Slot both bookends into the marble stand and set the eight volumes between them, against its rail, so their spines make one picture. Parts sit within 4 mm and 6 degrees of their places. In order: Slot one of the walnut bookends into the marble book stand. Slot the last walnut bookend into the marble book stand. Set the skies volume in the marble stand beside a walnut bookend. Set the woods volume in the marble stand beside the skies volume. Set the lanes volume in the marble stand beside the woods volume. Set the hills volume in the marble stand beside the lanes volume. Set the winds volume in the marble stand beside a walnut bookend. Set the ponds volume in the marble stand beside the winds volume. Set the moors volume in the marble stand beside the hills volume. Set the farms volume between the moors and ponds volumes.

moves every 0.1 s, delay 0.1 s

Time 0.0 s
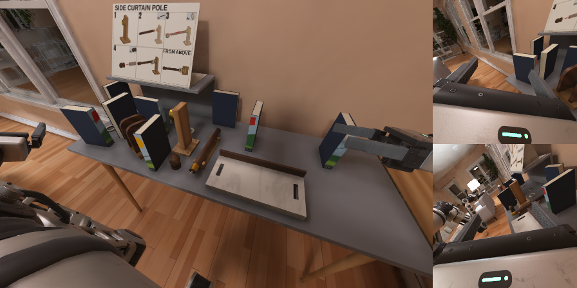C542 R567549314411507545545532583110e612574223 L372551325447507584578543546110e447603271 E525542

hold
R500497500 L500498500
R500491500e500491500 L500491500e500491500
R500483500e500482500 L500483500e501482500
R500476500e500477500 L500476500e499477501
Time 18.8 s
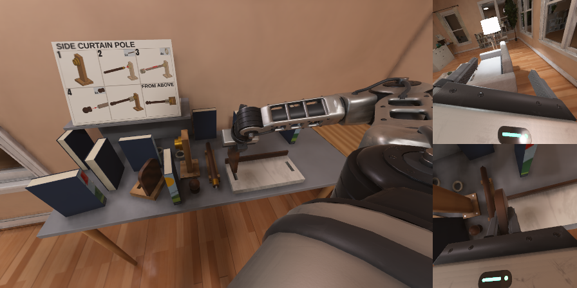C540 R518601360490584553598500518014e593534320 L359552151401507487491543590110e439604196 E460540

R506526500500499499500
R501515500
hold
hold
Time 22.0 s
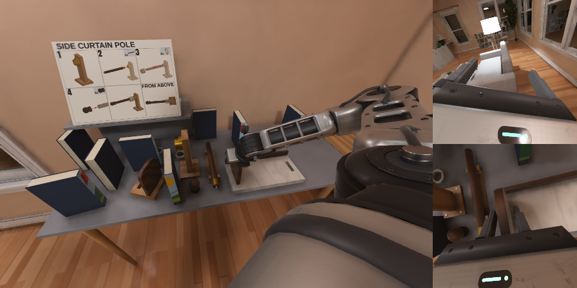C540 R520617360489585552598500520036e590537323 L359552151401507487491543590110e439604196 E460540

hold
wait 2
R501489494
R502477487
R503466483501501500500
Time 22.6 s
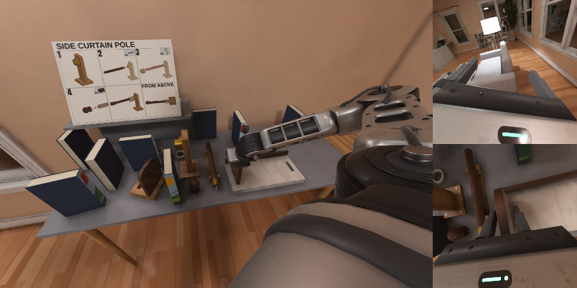C540 R521614358489585551598500520036e592536321 L359552151401507487491543590110e439604196 E460540

R504461484
R503454489500503500500
R499450495499504500500
R488452497499506500500
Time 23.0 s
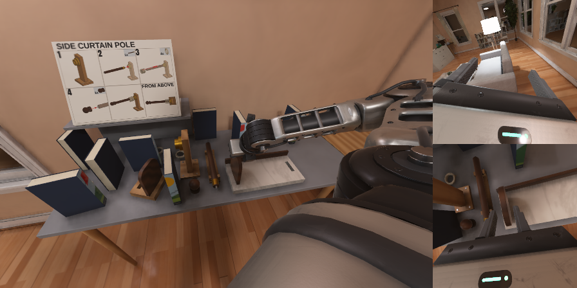C540 R522593353491585552599501516036e597532316 L359552151401507487491543590110e439604196 E460540

R475459496499507500500
R460474493500506499500e456501538 Le500500501
R450489492500506499500
R446497492500506500500
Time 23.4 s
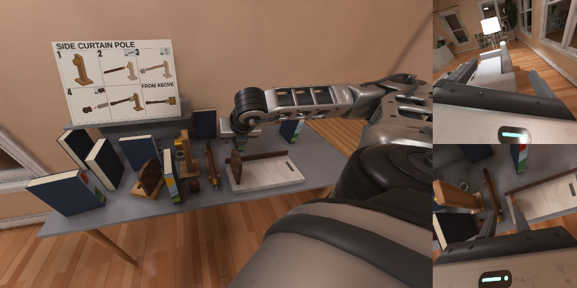C540 R510581350496585552600500508036e580533330 L359552151401507487491543590110e439604196 E460540

R446501490499505500500
R447501490500505500500
R446501490500505500500
R446503490500505500500e436501509
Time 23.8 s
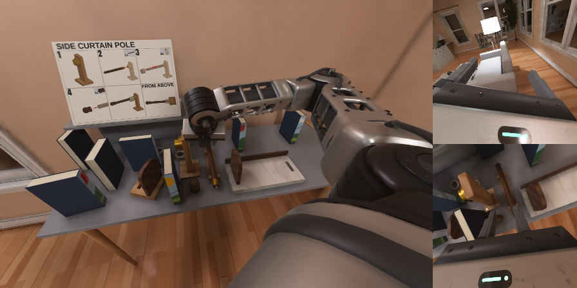C540 R487581346500585552600500500036e552535340 L359552151401507487491543590110e439604196 E460540

R447506490500505500500e439501503
R448510490500505501500
R448514490499505501500
R449518491499505500500
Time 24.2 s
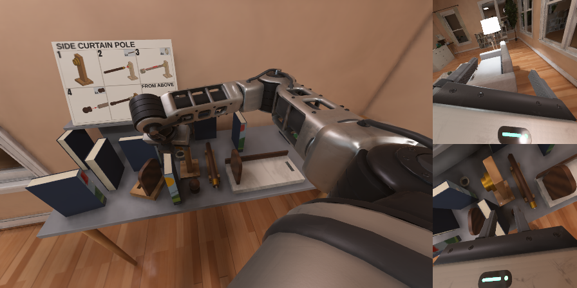C540 R464584342504586551600500492036e526537339 L359552151401507487491543590110e439604196 E460540

R451520492500505500500
R453524492500504501500
R456526492500504501500
R464523493500504501500
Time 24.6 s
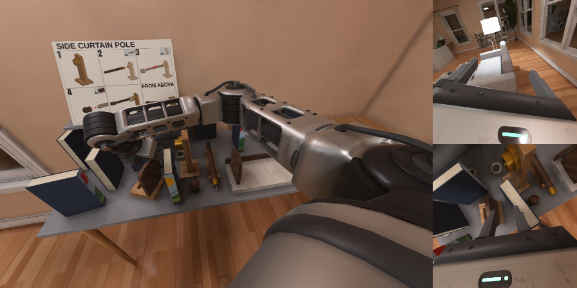C540 R444594338508586550599500484036e505542330 L359552151401507487491543590110e439604196 E460540

R473518495500503501500
R485511498
hold
hold
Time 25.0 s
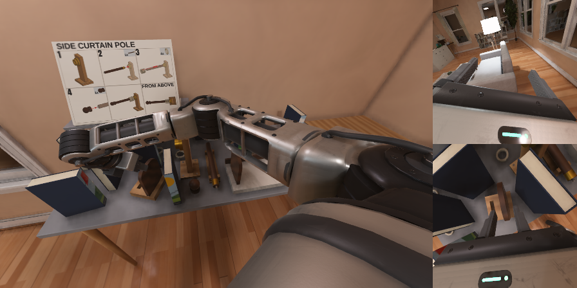C540 R434600336510586550598500480036e498545325 L359552151401507487491543590110e439604196 E460540

hold
hold
hold
hold
R501511507
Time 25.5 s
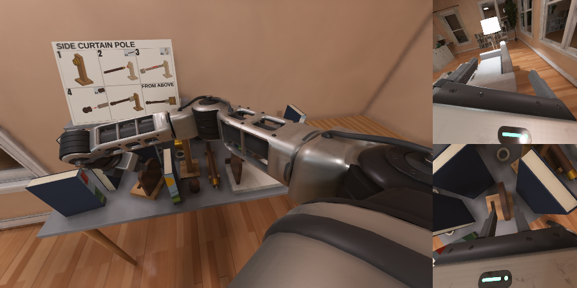C540 R434600336510586550598500480036e498545325 L359552151401507487491543590110e439604196 E460540

R502522514
R503528517
R503528517501500500500
R503526515
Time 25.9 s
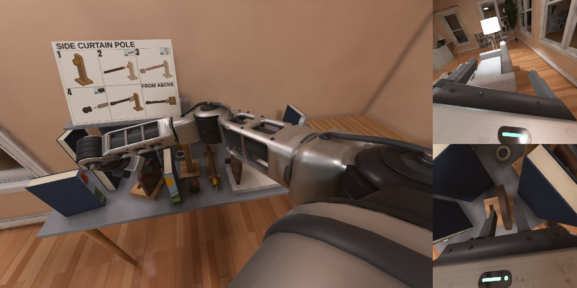C540 R435610343510586550598500480036e500549325 L359552151401507487491543590110e439604196 E460540

R503523513
R502513508
hold
hold
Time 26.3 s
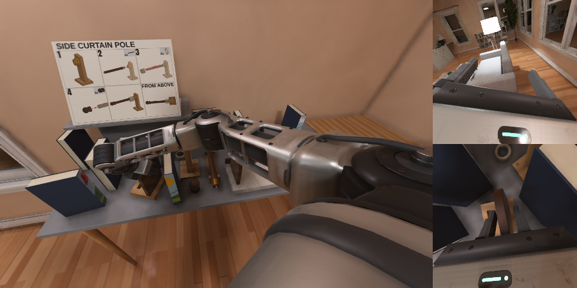C540 R436617346510586551598500480036e500552324 L359552151401507487491543590110e439604196 E460540

R500500499500500500464
R500500500
hold
hold
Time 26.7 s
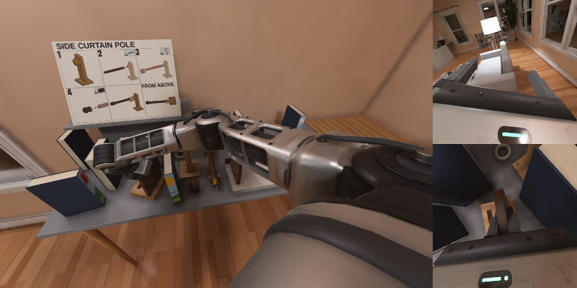C540 R436616346510586551598500480014e500552324 L359552151401507487491543590110e439604196 E460540

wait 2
R500491500
R500482500
R500475500
R500471500
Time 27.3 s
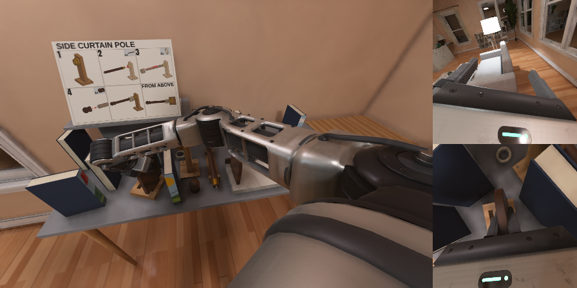C540 R436610346510586551598500480014e501549326 L359552151401507487491543590110e439604196 E460540

R500462501
R500454500
R500449500
R500448500
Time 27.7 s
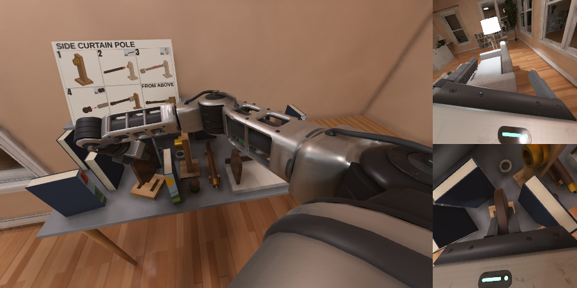C540 R436592346510586551598500480014e502540328 L359552151401507487491543590110e439604196 E460540

R500448500
R499448500e499470500 Le500500501
R500448500e498461498
R500450500e501455496
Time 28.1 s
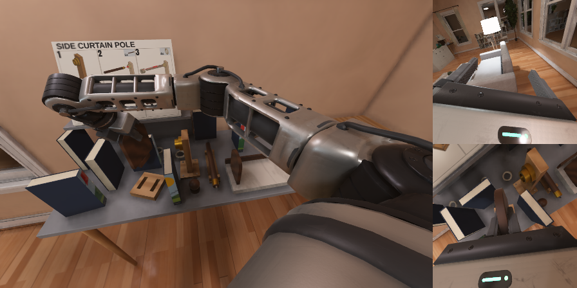C540 R436567346510586551598500480014e502527328 L359552151401507487491543590110e439604196 E460540

R500459500e500461494
R500469500e500472494
R500483500e500485496
hold
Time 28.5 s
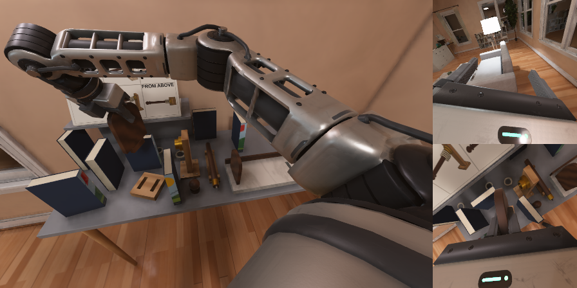C540 R436556346510586551598500480014e502514326 L359552151401507487491543590110e439604196 E460540

hold
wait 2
B499500499
B497500491
B494500476
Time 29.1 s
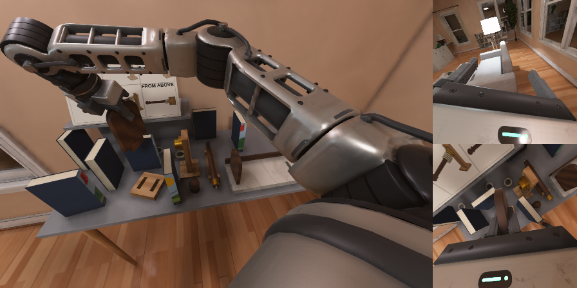C540 R436556346510586551598500480014e502514326 L359552151401507487491543590110e439604196 E460540

L500500501 B490500460
R502499501 B486501446
B483501436
L500500500 B481501431
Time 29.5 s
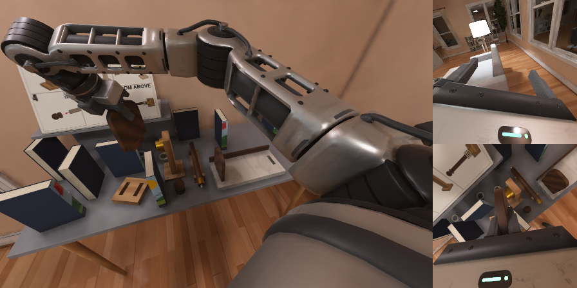C540 R436556346510586551598500480014e502514326 L359552151401507487491543590110e439604197 E460540

R501500500 B481501431
R501500500 B483501436
L500500500 B486501444
L500500500 B489501457
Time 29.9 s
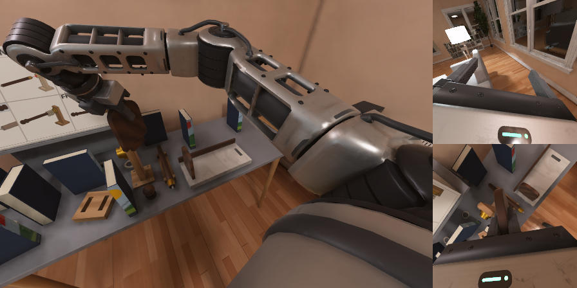C540 R436556346510586551598500480014e502514327 L359552151401507487491543590110e439604197 E460540

R499500499 L500500499 B493500473
R498499499 B497500489
R497500499 L500501498
R498500500 L500501499
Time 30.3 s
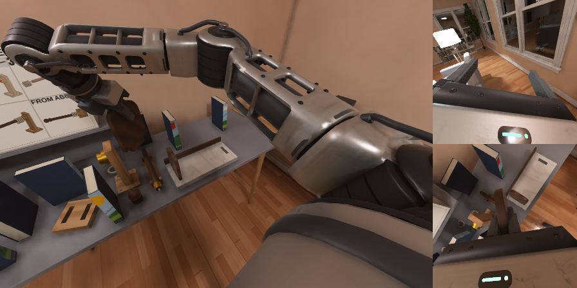C540 R436556346510586551598500480014e502514326 L359552151401507487491543590110e439604196 E460540

hold
hold
R509505507500497500500
R519512514500494500500
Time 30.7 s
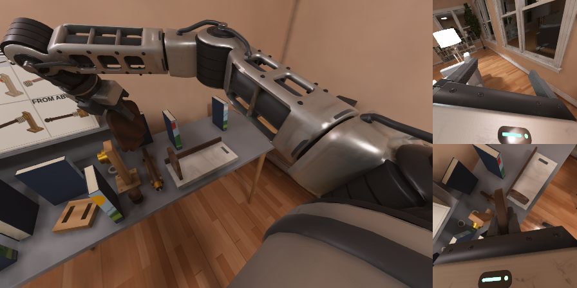C540 R437557347509586551598500482014e504514327 L359552151401507487491543590110e439604196 E460540

R530518522500492500500
R535521526500490500500
R538523528499489500500
R538523528499488500500
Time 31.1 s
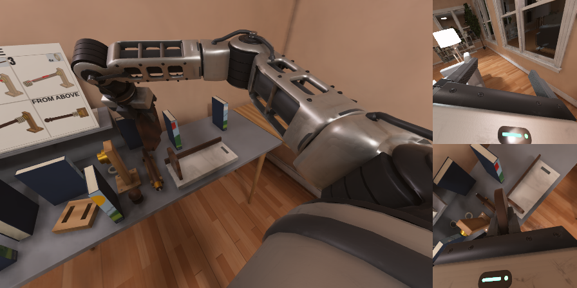C540 R453567359501586551600501498014e522519336 L359552151401507487491543590110e439604196 E460540

R538523528500488500500
R538523527500489499500
R538523527500489499500
R538523528500489500500
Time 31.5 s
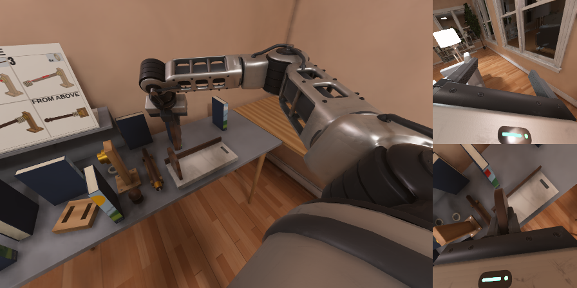C540 R467576370494586551599500513014e543525340 L359552151401507487491543590110e439604196 E460540

R538523528500488501500e547508496
R538523528500488500500
R538522527500489500500
R538523527500489500500
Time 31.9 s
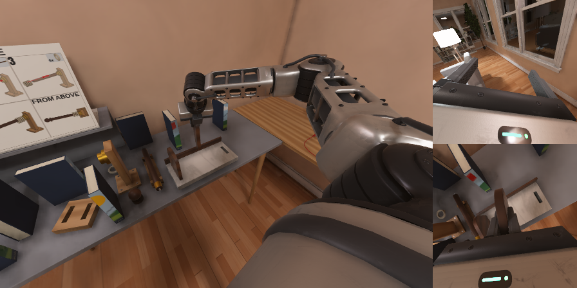C540 R483586382485586549595500530014e561529338 L359552151401507487491543590110e439604196 E460540

R538523528500489500500
R538522528500489500500
R538522527501488500500
R537523526501488500500
